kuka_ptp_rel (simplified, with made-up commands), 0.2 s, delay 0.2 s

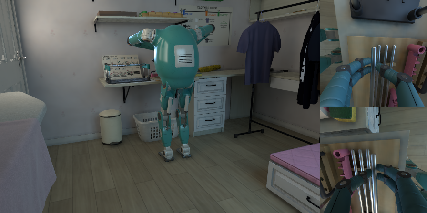R joints 103 82 -124 135 -118 49 81, 336 -289 843, 16 0 -99, -99 -1 -16, 5, tips 0 -10 144, 12 12 146, -12 12 146. L joints 89 38 -90 122 -112 78 107, 334 35 844, 14 -1 -99, 99 0 14, 6, tips 0 11 144, 12 -12 146, -12 -12 146. Torso joints 477. Base. Camera -1969 842 1067, 92 -32 -24, -34 -94 -2

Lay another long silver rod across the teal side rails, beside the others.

R: PTP_REL {A1 5.34, A2 -2.61, A3 3.74, A4 1.55, A5 7.38, A6 3.77, A7 2.18}
R: GRIP(0.0)
L: PTP_REL {A1 2.36, A2 7.45, A3 3.17, A4 4.32, A5 5.44, A6 0.94, A7 -3.22}
L: GRIP(0.0)
